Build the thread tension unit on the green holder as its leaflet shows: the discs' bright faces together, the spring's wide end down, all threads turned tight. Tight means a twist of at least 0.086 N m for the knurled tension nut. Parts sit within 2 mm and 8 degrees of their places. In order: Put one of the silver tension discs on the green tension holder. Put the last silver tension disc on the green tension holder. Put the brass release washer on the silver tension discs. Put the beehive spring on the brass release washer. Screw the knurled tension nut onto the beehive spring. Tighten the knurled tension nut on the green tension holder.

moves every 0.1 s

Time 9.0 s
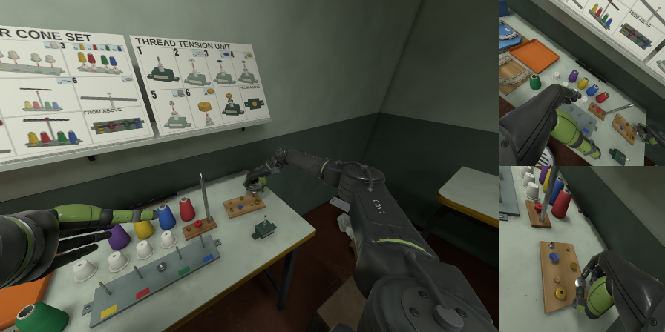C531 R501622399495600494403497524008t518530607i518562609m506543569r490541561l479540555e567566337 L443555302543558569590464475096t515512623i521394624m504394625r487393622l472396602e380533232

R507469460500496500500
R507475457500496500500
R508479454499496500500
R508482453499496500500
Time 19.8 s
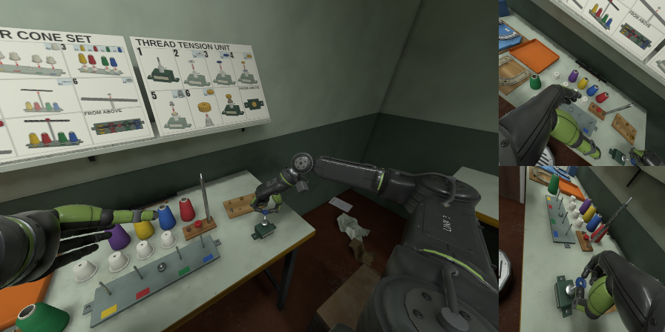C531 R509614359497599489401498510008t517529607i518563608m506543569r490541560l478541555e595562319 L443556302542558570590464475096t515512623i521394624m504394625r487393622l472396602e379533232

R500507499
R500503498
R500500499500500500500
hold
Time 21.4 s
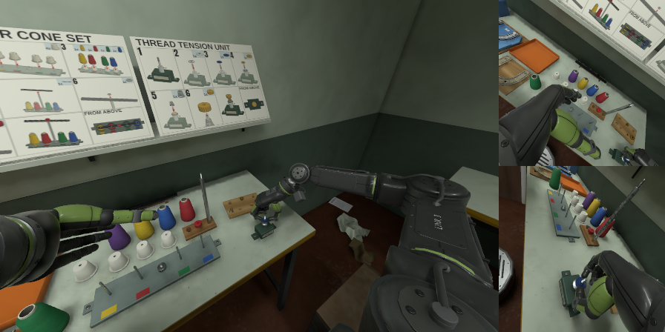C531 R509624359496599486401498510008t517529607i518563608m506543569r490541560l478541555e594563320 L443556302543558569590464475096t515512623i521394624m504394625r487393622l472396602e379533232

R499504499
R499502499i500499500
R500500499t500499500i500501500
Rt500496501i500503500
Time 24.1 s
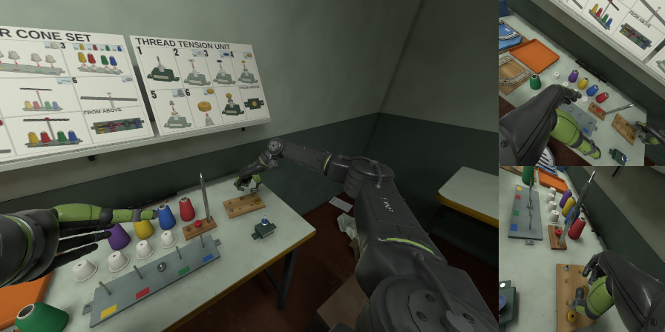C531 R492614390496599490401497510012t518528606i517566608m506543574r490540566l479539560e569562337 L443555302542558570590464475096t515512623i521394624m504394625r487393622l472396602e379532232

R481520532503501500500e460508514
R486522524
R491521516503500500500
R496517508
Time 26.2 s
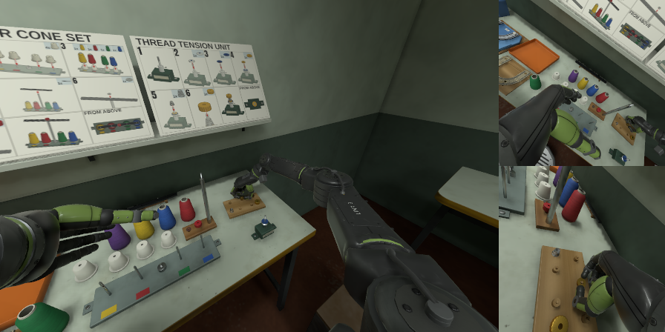C531 R486634400496600493401497510005t518532607i518562608m506543574r490540566l479539560e552573341 L443555302543558569590464475096t515512623i521394624m504394625r487393622l472396602e380532232

Rt500497500i500499499
Rt500499499i500498498m500500498r500500498l500500498
R500498499m500500497r500500497
R500495499t500502499i500497499m500500497r500500497l501500497
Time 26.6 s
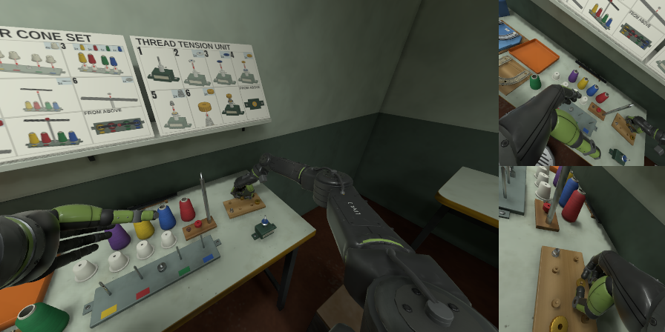C531 R486634400496600493401497510006t518531606i518560607m506543572r490540564l478539558e552572341 L443556302543558569590464475096t515512623i521394624m504394625r487393622l472396602e380532232

R500490498m500500497r500500497
R501482496m500500497l501501498
R504475492500499500500r500501498l500501498e513487498
R509470482500498500500m500501498e526482495
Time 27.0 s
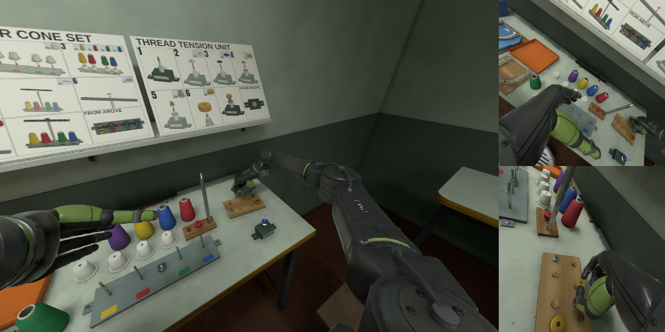C531 R488626397496600493400497509005t518531606i518560608m506543569r490540562l479540555e556569341 L443556302543558569590464475096t515512623i521394624m504394625r487393622l472396602e380532232

R514467473r500501499
R518470465500498500500
R519473462500498500500
R520479461499498500500
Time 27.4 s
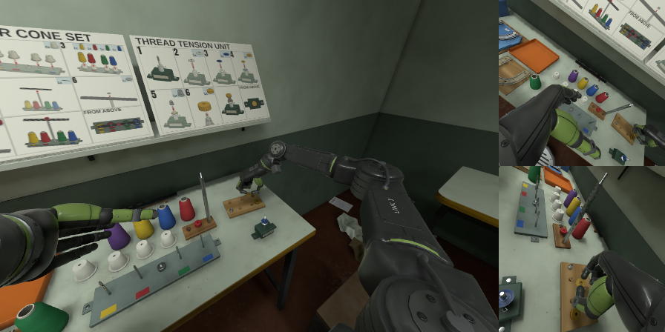C531 R495613383496600494400497507006t518531606i518560608m506544568r490541561l479540555e573562335 L443555302543558569590464475096t515512623i521394624m504394625r487393622l472396602e379532232

R521482459499498500500
R522486458500498500500
R522489459500498500500
R519494464499498500500
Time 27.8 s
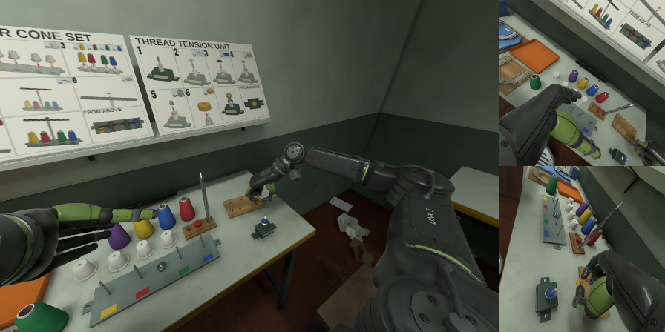C531 R505608366496600494400496504006t518531606i518560608m506544568r490541561l479540555e589561325 L443555302543558569590464475096t515512623i521394624m504394625r487393622l472396602e379532232

R515500470499498500500
R509504481499498500500
R504505491
R501504496
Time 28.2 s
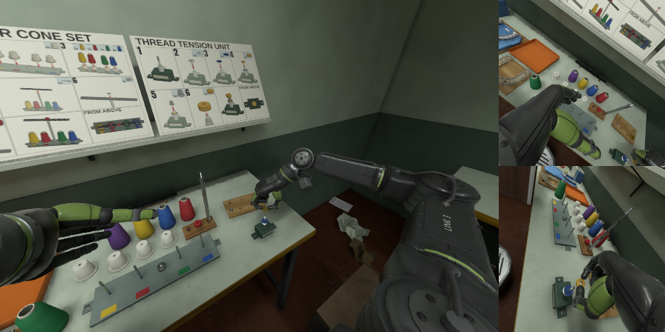C531 R509610359496600493400496502006t518531606i518560608m506544568r490541561l479540555e595561319 L443555302543558569590464475096t515512623i521394624m504394625r487393622l472396602e379532232

R500501498
hold
hold
R500503500496499499500
R500508500492499499500
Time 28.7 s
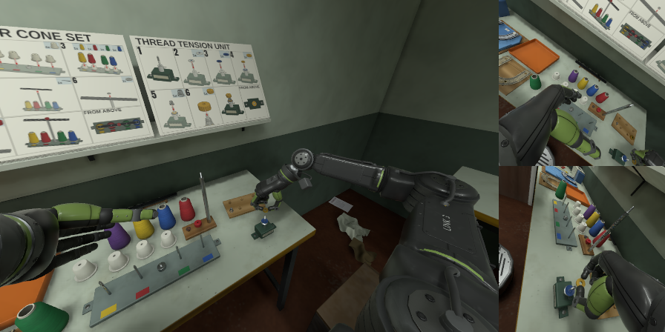C531 R509611359497599490400497502006t518531606i518560608m506544568r490541561l479540555e594561320 L443555302542558570590464475096t515512623i521394624m504394625r487393622l472396602e379532232

R499510501491500500500
R499509500491500500500e493500507
R500506500e496499505
R500503499e499498503
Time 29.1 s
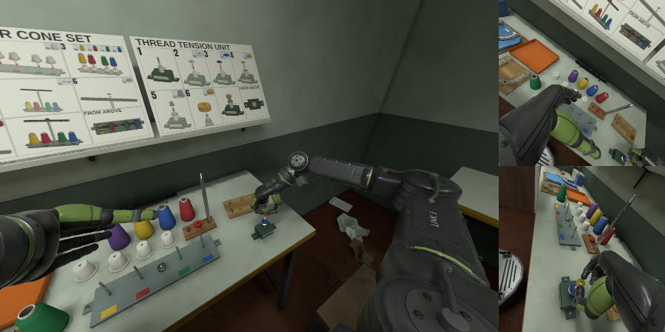C531 R509615359497598479400497502006t518531606i518560608m506544568r490541561l479540555e591562322 L443555302542558570590464475096t515512623i521394624m504394625r487393622l472396602e379533232

R500500498500500500500
hold
R500499499
hold
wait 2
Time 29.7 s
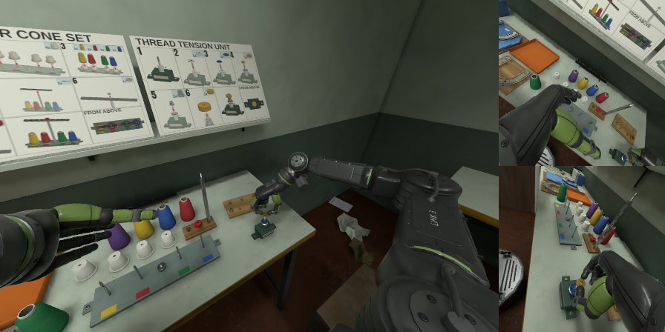C531 R509616359497598478400497502006t518531606i518560608m506544568r490541561l479540555e591562323 L443555302542558569590464475096t515512623i521394624m504394625r487393622l472396602e379532232

R499500499
R499501499
R500502499
R500502499
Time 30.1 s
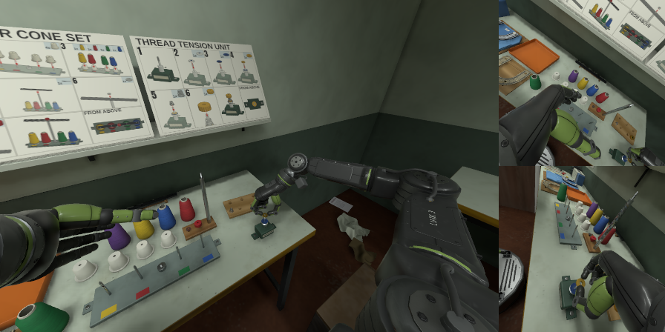C531 R509617359497598478400497502006t518531606i518560608m506544568r490541561l479540555e591562323 L443555302543558569590464475096t515512623i521394624m504394625r487393622l472396602e379532232

R500503499
R500505499
R500507499
R500508498
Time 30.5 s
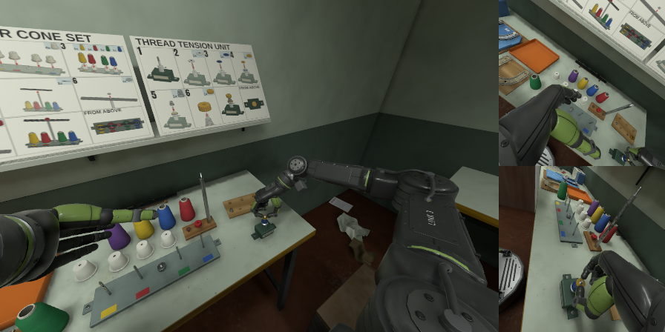C531 R509620359497598478400497502006t518531606i518560608m506544568r490541561l479540555e591562323 L443555302543558569590464475096t515512623i521394624m504394625r487393622l472396602e379532232

R500508498
R499506499
R499504499
R500503499
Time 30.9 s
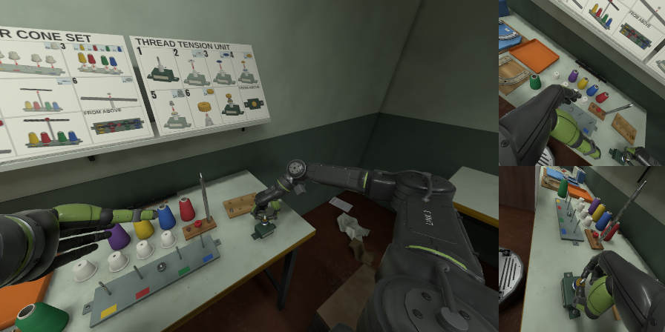C531 R509623359497598478400497502006t518531606i518560608m506544568r490541561l479540555e591563323 L443555302543558569590464475096t515512623i521394624m504394625r487393622l472396602e379532232

Rt500501500i500499500
Rt500499500i500501500
Rt500496500i500503500
Rt500494502i500505500
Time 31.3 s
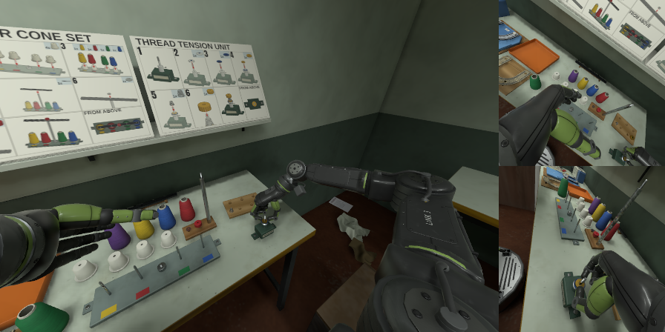C531 R509624359497598478400497502009t518529606i518562608m506544568r490541561l479540555e591563323 L443555302543558569590464475096t515512623i521394624m504394625r487393622l472396602e379532232

Rt499497500i499505500m500500502r500500502l500500501
Rm500499504l500500502
Rm500499505r500499503
R500498499i500501500m500500504r500500502l500500502
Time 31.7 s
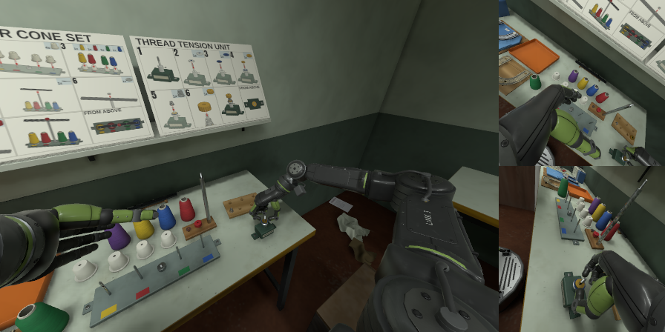C531 R509623359497598478400497502013t517527606i517566608m506543572r490540564l478540557e591563323 L443555302543558569590464475096t515512623i521394624m504394625r487393622l472396602e379532232

R500493499r500500502
R500486499r500500502
R500478498l500499501
R499472498
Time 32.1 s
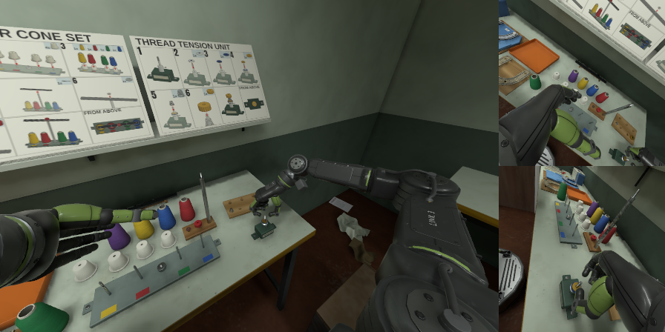C531 R509617359497598479400497502013t517527606i517567608m506544574r490540566l478540558e591562323 L443555302543558569590464475096t515512623i521394624m504394625r487393622l472396602e379532232

R499471498
R500473499l501500501
R500483499
Rl501500501
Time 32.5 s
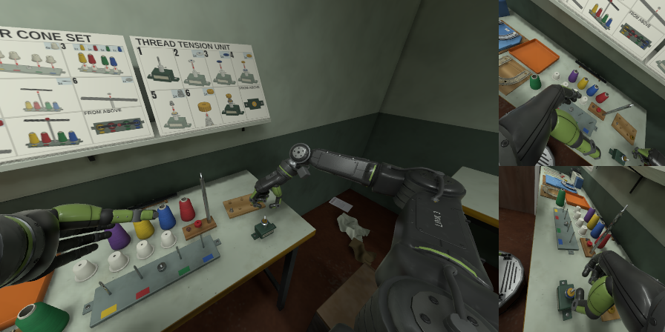C531 R509608359497598479400497502013t517527606i517567608m506544574r490540566l479539559e592561322 L443555302543558570590464475096t515512623i521394624m504394625r487393622l472396602e379532232

hold
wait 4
R500500498
hold
hold
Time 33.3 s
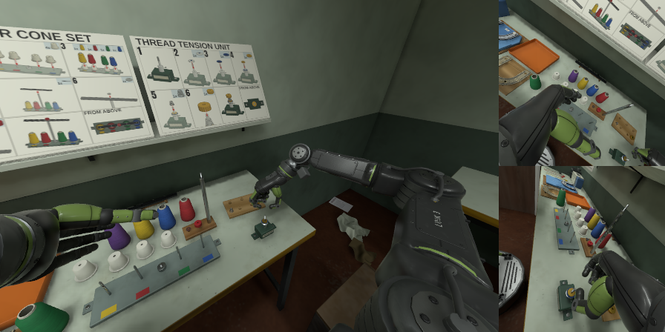C531 R509608359497598478400497502013t517527606i517567608m506544574r490540566l479539560e592561322 L443555302543558569590464475096t515512623i521394624m504394625r487393622l472396602e379532232

R499498499
hold
Rt501498504i499504505
Rt501488514i498516515
Rt500474517i498530516
Rt498467512i499532509
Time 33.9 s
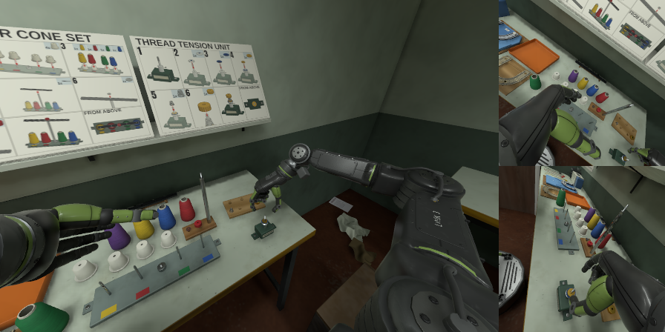C531 R509608359497598478400497502044t518509623i515591625m506544574r490540566l479539560e592561322 L443555302543558569590464475096t515512623i521394624m504394625r487393622l472396602e379532232

Rt499474504
Rt498487499i500509498
Rt499495498
Rt499498499i500501500
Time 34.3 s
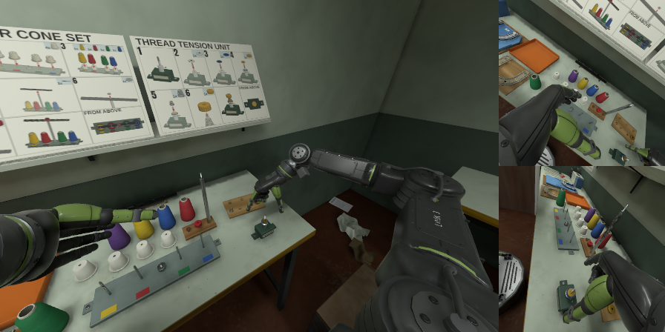C531 R509608359497598478400497502070t516489623i515606623m506544574r490540566l479539560e592561322 L443555302543558569590464475096t515512623i521394624m504394625r487393622l472396602e379532232

hold
R498498500502500500500t499515501i500482502
R494496502506499500500t500517502i500488502
R487495506510498501500t500515501i500487501
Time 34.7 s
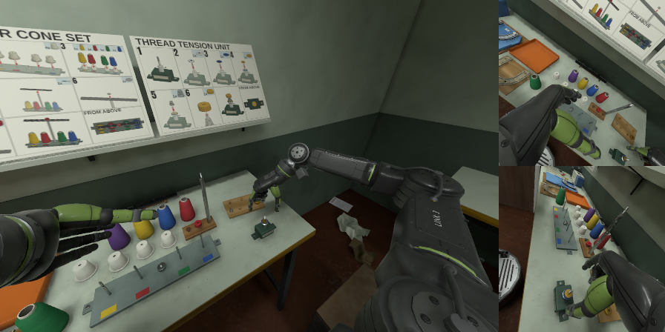C531 R507607360497599484400497501051t515502625i515592626m506544574r490540566l479539560e591561323 L443555302542558569590464475096t515512623i521394624m504394625r487393622l472396602e379532232

R479497512512497501500t500512500i500490500
R472500516513496501500t500512500i500490500
R468504519514496501500t500513500i500491500
R467507521515497501500t500511500i500489500e479499516
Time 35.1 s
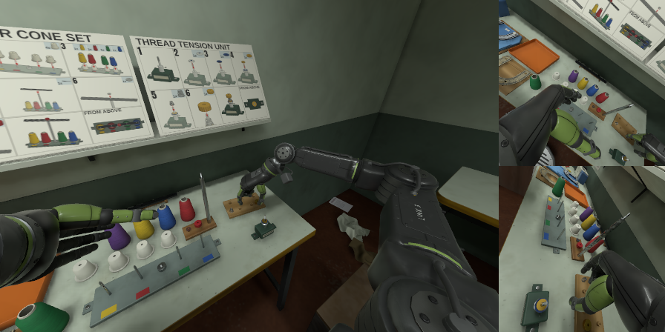C531 R494609369496600504400496494031t515517625i515581626m506544574r490540566l479539560e585561328 L443555302542558570590464475096t515512623i521394624m504394625r487393622l472396602e379532232

R467510521515497501500t500509500i500489500e477500516
R468513520515497502500t500508500i500488500e477501515
R470519518514497502500t500502499i500495499r500500499l500500499
R475521516515497501500t500501500i500495500r499500500l500499500
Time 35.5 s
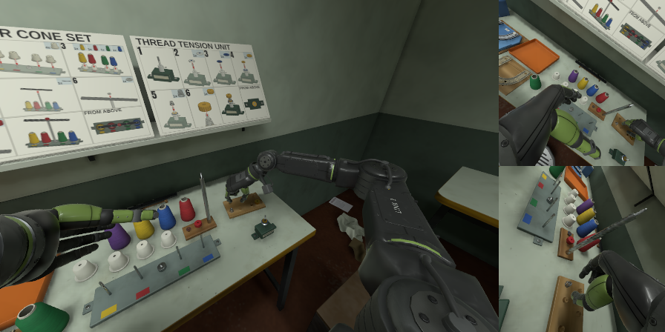C531 R482615377493597522401496489017t515525624i515569626m506544574r490540566l479539560e574561335 L443555302542558570590464475096t515512623i521394624m504394625r487393622l472396602e379532232

R482523510515497501500t500502499i500495499r500500499l500500499
R490520505513497501500t500504499i500494499m500500498r500500498l500500498
R496514501510497501500t500501500i500498500m500500501r500500501l501500500
R499508499506498501500t500502500i500497500m500500499r500500499l500500499
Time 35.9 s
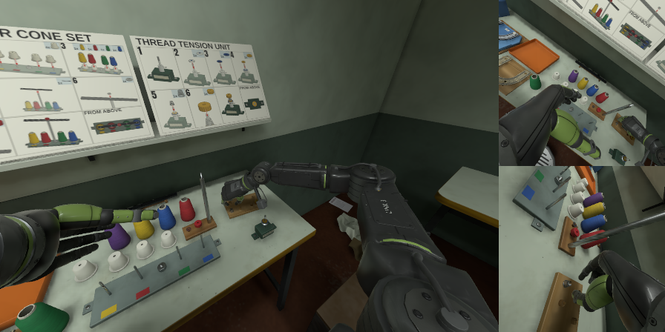C531 R476624381490591540402497482013t515526624i515565625m507544573r490540565l479539559e571565336 L443555302542558569590464475096t515512623i521394624m504394625r487393622l472396602e380532232

Rt500499500i500501500m500500501r500500501l500500501
Rt500501500i500502500r500500501l500500501
hold
Rt500500501
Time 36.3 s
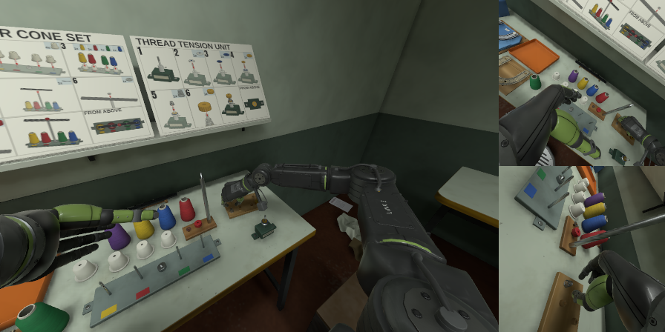C531 R476624381490591541402497482013t515527624i515566625m507544574r490540566l479539560e572565336 L443555302543558569590464475096t515512623i521394624m504394625r487393622l472396602e380532232

R499501498i500501500
R498506498
R498510498
R499510499
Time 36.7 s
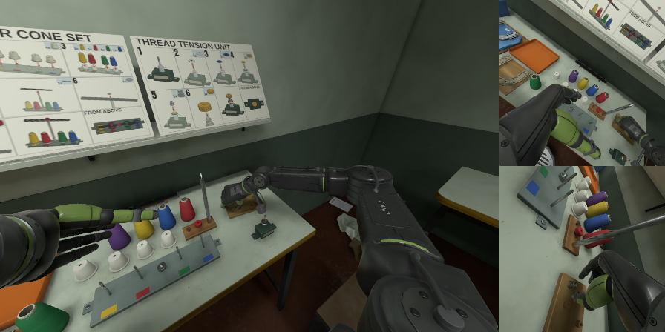C531 R476628381490591541402497482013t515526625i515566625m507544574r490540566l479539560e571566336 L443555302543558569590464475096t515512623i521394624m504394625r487393622l472396602e379532232

R500508499
R500506499
R500503499
hold
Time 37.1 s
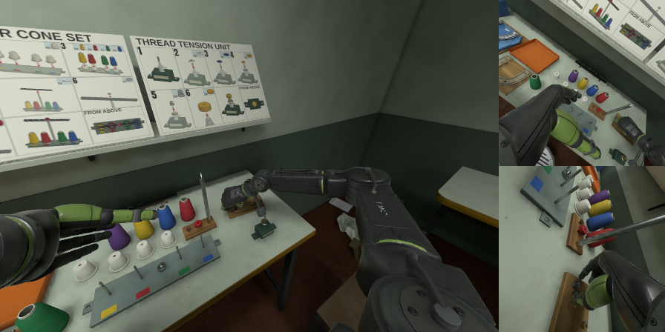C531 R476630381490591541402497482013t515526625i515566625m507544574r490540566l479539560e570567336 L443555302543558569590464475096t515512623i521394624m504394625r487393622l472396602e379532232

hold
Rt500506500i500496500
Ri501491501
Rt500506500i500496500
Rt500506500i500494500
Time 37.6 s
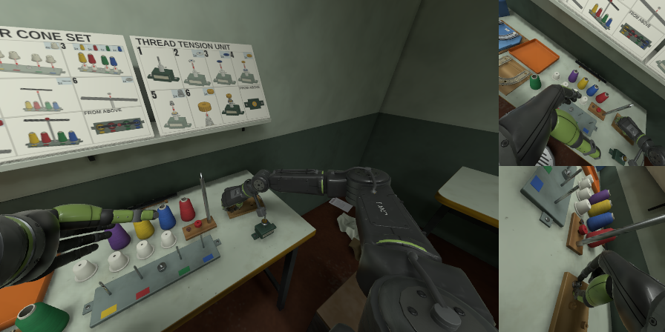C531 R476630381490591541402497482005t515532625i516560626m507544574r490540566l479539560e570567336 L443555302543558569590464475096t515512623i521394624m504394625r487393622l472396602e379532232

Rt500503499i500495499
Rt500503499i501494499m500500498r500501498l500500498
Rt500505498i501493498m500500497r500500497
R500495499m500500497r500500497l500500497
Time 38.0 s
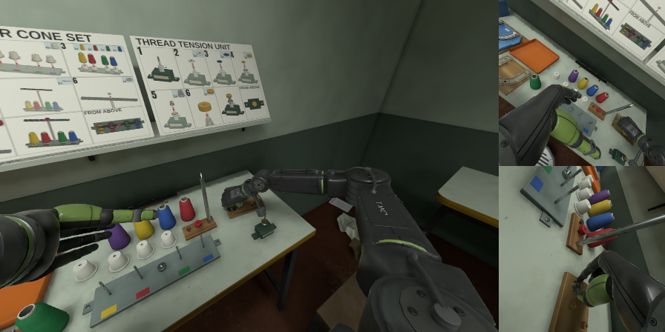C531 R476630381490591541402497482003t515533625i516558626m507544572r490540565l479539558e570567336 L443555302543558569590464475096t515512623i521394624m504394625r487393622l472396602e379532232

R500491499m500500498r500500497l500501498
R502482497500501500500m500500498r500501498
R505474494
R514468487500502500500
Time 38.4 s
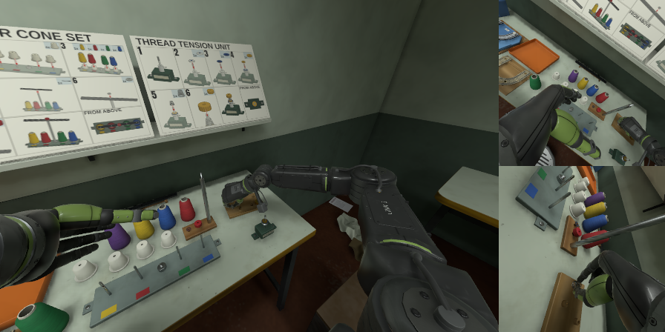C531 R477624380490591541401497483003t515533624i516558626m507544570r490541562l478540556e573565335 L443555302543558569590464475096t515512623i521394624m504394625r487393622l472396602e380532232

R525464480500502500500e530485485
R533467476500502500500
R536472472500502500500
R538479470500502499500
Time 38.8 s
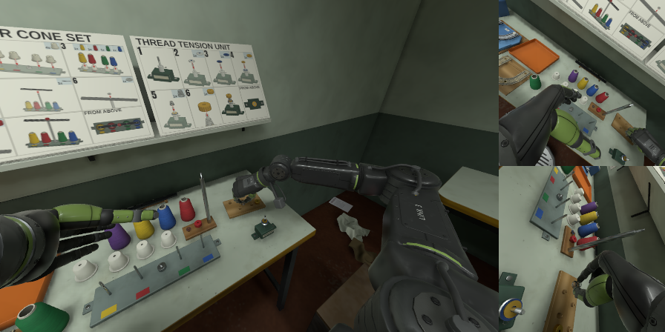C531 R490610371491590542401496487003t515533624i516558626m507544569r490541562l478540556e588560326 L443555302543558569590464475096t515512623i521394624m504394625r487393622l472396602e379532232

R540483470500502499500
R536491473499502500500
R529497478499502500500
R519503485
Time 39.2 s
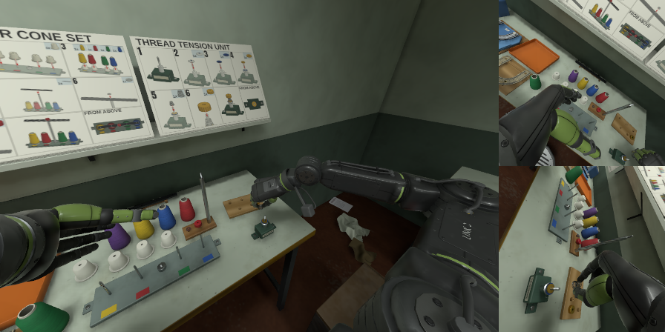C531 R506605360492590542401496490002t515533624i516558626m507544569r490541562l478540556e601561312 L443555302543558570590464475096t515512623i521394624m504394625r487393622l472396602e379533232

R509506492500501499500
R503505496
hold
hold
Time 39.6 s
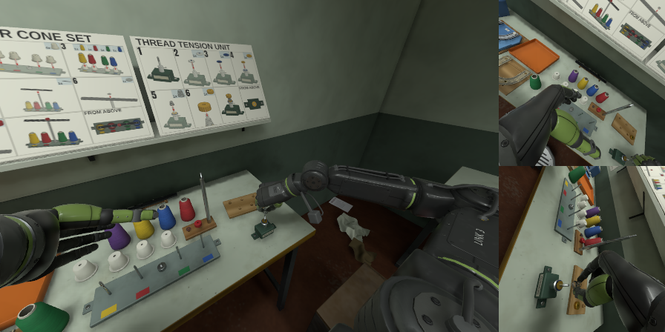C531 R509607358493591542400497491002t515533624i516558626m507544569r490541562l478540556e603561309 L443555302543558570590464475096t515512623i521394624m504394625r487393622l472396602e379532232

hold
R500501499
R500504499
R500505499
R500504499
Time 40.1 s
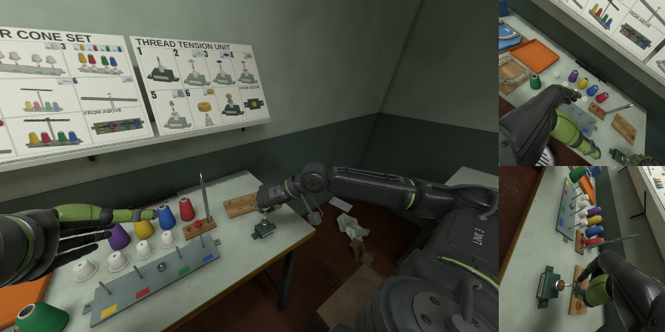C531 R509609358493591542400497491002t515533624i516558626m507544569r490541562l478540556e603561309 L443555302542558570590464475096t515512623i521394624m504394625r487393622l472396602e379532232

R500503499
R500502499
hold
Rt501504499
